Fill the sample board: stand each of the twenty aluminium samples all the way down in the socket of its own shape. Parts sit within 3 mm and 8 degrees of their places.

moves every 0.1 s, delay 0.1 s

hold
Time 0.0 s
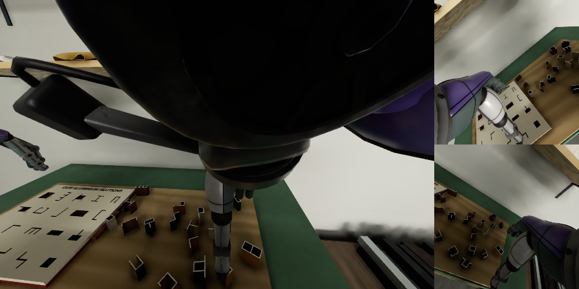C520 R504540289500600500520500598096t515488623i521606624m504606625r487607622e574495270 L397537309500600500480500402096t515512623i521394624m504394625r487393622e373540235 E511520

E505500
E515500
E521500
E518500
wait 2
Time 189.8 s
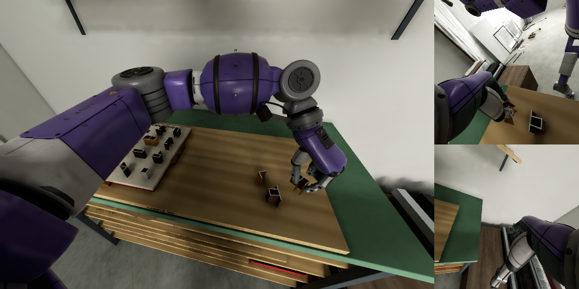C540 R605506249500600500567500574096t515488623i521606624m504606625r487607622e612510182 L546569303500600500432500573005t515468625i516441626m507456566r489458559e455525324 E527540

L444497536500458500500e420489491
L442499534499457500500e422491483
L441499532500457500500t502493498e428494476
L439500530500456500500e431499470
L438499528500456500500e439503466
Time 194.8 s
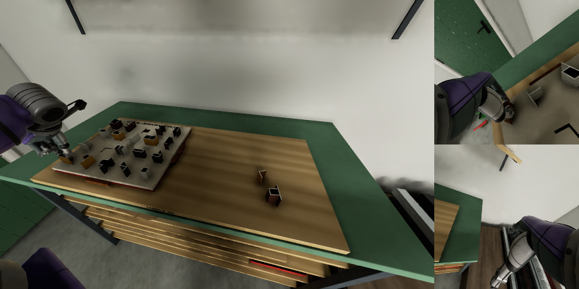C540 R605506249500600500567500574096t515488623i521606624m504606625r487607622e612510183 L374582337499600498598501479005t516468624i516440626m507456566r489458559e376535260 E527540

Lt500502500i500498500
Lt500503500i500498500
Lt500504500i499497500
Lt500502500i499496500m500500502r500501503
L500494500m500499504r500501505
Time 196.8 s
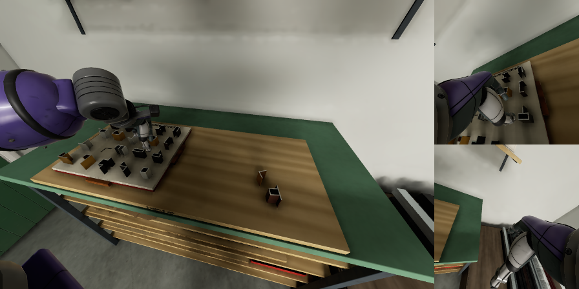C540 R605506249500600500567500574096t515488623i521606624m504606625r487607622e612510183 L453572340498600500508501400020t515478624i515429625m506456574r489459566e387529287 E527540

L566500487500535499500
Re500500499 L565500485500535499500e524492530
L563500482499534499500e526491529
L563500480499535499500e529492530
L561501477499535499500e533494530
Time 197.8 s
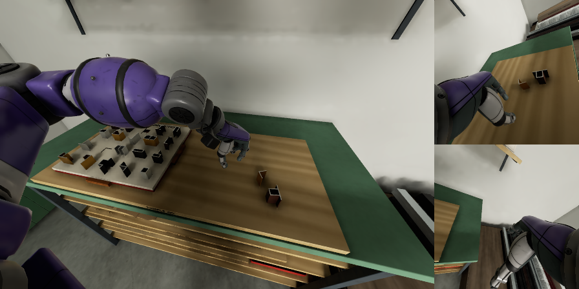C540 R605506249500600500567500574096t515488623i521606624m504606625r487607622e612510182 L516572318499600501408499461020t515478624i515429625m506456574r489459566e422523317 E527540

L548504468499531499500e546501517
L540508472499526499500e541502512
L526511481500516499500
L514512490500508499500
L504512496500503500500
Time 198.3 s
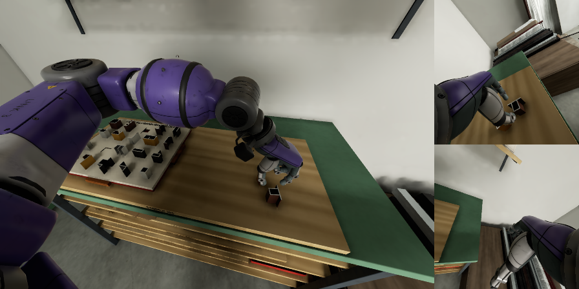C540 R605506249500600500567500574096t515488623i521606624m504606625r487607622e612510182 L536575304500600500400500504020t515478624i515429625m506456574r489459566e440525322 E527540

hold
hold
hold
L500504500
L500509500
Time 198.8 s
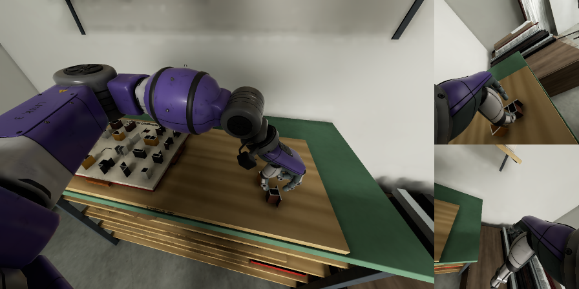C540 R605506249500600500567500574096t515488623i521606624m504606625r487607622e612510182 L537578303500600500400500505020t515478624i515429625m506456574r489459566e440526322 E527540

L500513500
L500514500
L500512500
L500509500t500497500i500502500
L500505500t500495500i500504500
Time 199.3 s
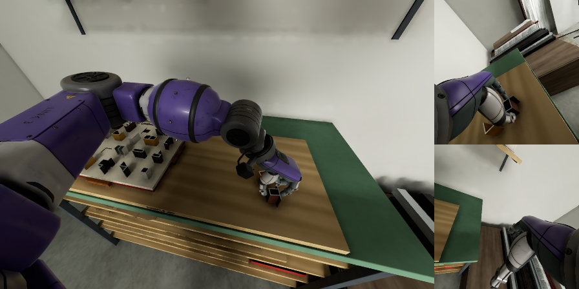C540 R605506249500600500567500574096t515488623i521606624m504606625r487607622e612510182 L537584303500600500400500505020t515477624i515429625m506456574r489459566e440529323 E527540

L500503500t500495500
Lt500495500i500504500
Lt500496500i500504500
Lt500496500i500504500
Lt500497499i500503499m500500499
Lt500495498i500505498m500500497r501500497
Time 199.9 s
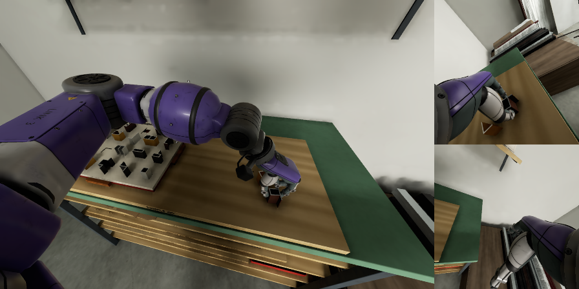C540 R605506249500600500567500574096t515488623i521606624m504606625r487607622e612510182 L537584303500600500400500505012t515471625i515433625m506456574r489459566e440529323 E527540

L500496500
L500490500t500493499i501506499m500500497r500500497
L500481500m500500497r500500497
L500475500m500500497e500483499
L500474500
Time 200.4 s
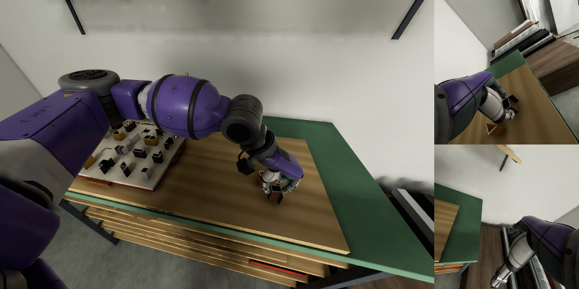C540 R605506249500600500567500574096t515488623i521606624m504606625r487607622e612510182 L537578303500600500400500505011t515471625i515434625m507456569r490459561e440526322 E527540

L500477500m500500497r500499498
L500486500
L500494500499500500500
L500499500
hold
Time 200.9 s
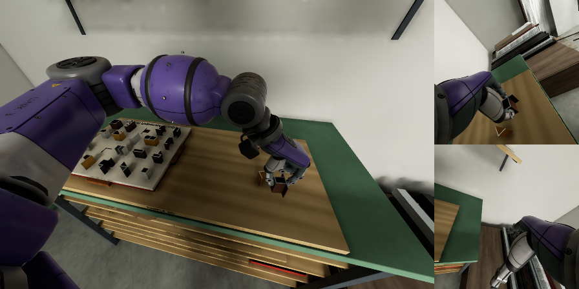C540 R605506249500600500567500574096t515488623i521606624m504606625r487607622e612510182 L537571303500600500400500505011t515471625i515434625m507456566r490458559e440522322 E527540

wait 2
L496495503500497500500
L489490508500492500500
L474489518500481500500
L460492526500470500500
L449496534500461500500
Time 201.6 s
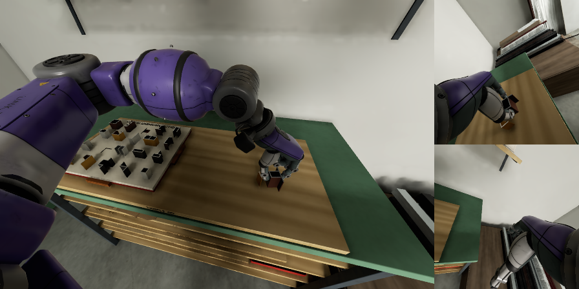C540 R605506249500600500567500574096t515488623i521606624m504606625r487607622e612510182 L530568308500600500401500487011t515470625i515433625m507456566r490458559e429521319 E527540

L444498538500457500500e452498479
L441499540500455501500
L441500540500455501500
L442500540501455501500
L441500540501455501500
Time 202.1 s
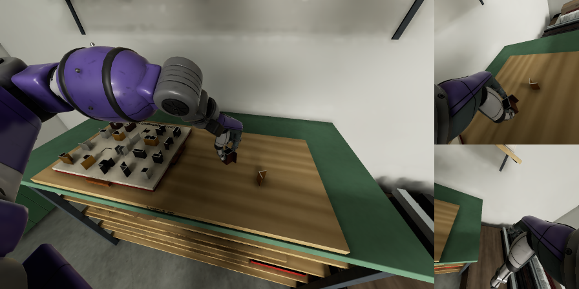C540 R605506249500600500567500574096t515488623i521606624m504606625r487607622e612510182 L501567328501600500438500421011t515470625i515433625m507456566r490458559e408523308 E527540

L442500540500456501500e481502485
L441501540500455501500e485501488
L441500540500455501500e489501491
L441500540500455501500
L440500542500454501500
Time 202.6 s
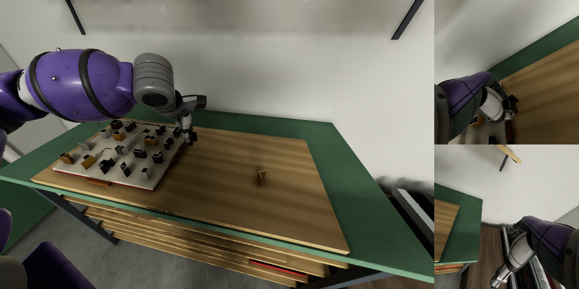C540 R605506249500600500567500574096t515488623i521606624m504606625r487607622e612510182 L470567348501600500513500401011t515470625i515433625m507456566r490458559e400524302 E527540

L442500540500456501500
L441500541500455501500
L442501540500456501500e512497509
L442502540500455501500e516496513
L445504538500457501500e520497516
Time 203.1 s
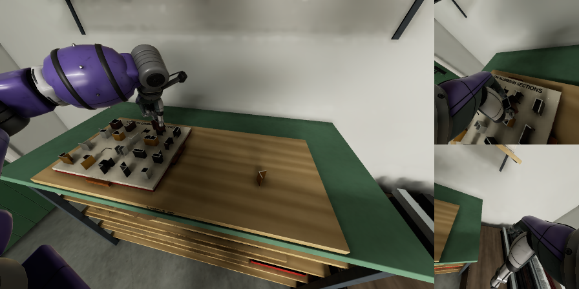C540 R605506249500600500567500574096t515488623i521606624m504606625r487607622e612510182 L440568369501600500580499440011t515470625i515433625m507456566r490458559e403524305 E527540

L457513530500466501500e519501515
L470521522500477501500t501494499
L486522511500489501500
L495518505501496501500
L500511501
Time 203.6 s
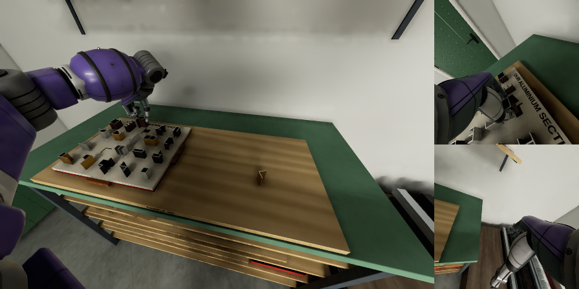C540 R605506249500600500567500574096t515488623i521606624m504606625r487607622e612510182 L424575380500600500598500480011t515471625i515433625m507456566r490458559e410526310 E527540

L501506500
hold
hold
hold
L500502499
L499505499499500499500
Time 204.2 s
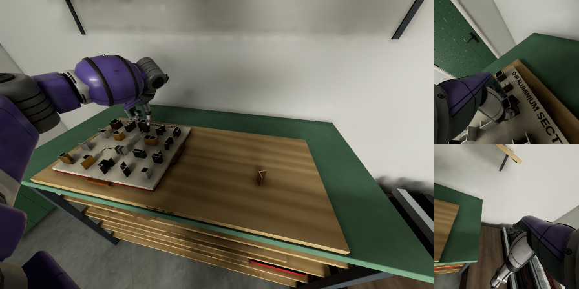C540 R605506249500600500567500574096t515488623i521606624m504606625r487607622e612510182 L424577380500600501598500480011t515471625i515433625m507456566r490458559e410526310 E527540

L499506499
L500505500
L500504500
L500504500
L500505500
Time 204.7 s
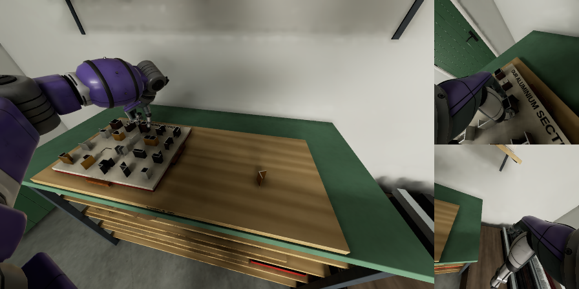C540 R605506249500600500567500574096t515488623i521606624m504606625r487607622e612510182 L424580380501600500598499480011t515471625i515433625m507456566r490458559e409527310 E527540

L500505500
L500505500
L500504500
hold
hold
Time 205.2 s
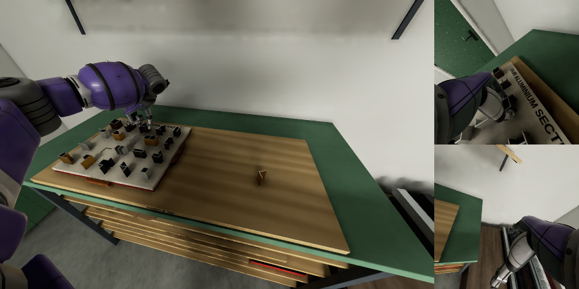C540 R605506249500600500567500574096t515488623i521606624m504606625r487607622e612510182 L424582380501600500598499480011t515470625i515433625m507456566r490458559e409528310 E527540

hold
L500501500t501497499i500503499
L500502500t500499500i500501500
Lt500501500i500499500
Lt500502500i500498500
Lt500502500i500498500
Lt500503500i500497500
Lt500506500i500497500m500500502r500501502
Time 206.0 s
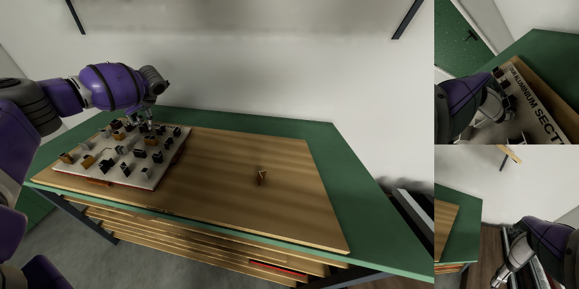C540 R605506249500600500567500574096t515488623i521606624m504606625r487607622e612510182 L424583380501600500598499480015t515473625i515431625m507456566r490458559e409528310 E527540

L500494500t500504500i500499500m500501505r500501504
L500485500m500500506r500501505
L507477496500502500500m500500505r500501504
L519474490500506500500t500497499m500500504r500500504
L536479481500511500500t500493500i500506500r500500502
